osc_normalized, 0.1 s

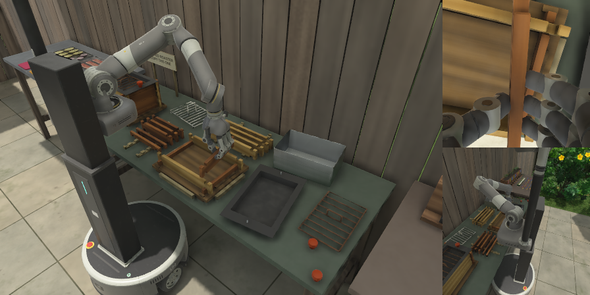R 241 -468 169, 0 -2 -100, 5 -100 2, 9, tips 0 -17 175, 30 16 178, 0 16 178, -30 16 178. Base. Camera -643 -1164 1016, 64 49 -59, 58 -81 -4

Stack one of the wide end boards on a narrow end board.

[-0.030, -0.061, -0.028, -0.006, -0.002, -0.073, 1.00, 0.000, 0.000, 0.000, 0.000, 0.000, 0.000, 0.000, 0.000, 0.000, 0.000, 0.000, 0.000, 0.000, 0.000, 0.000]
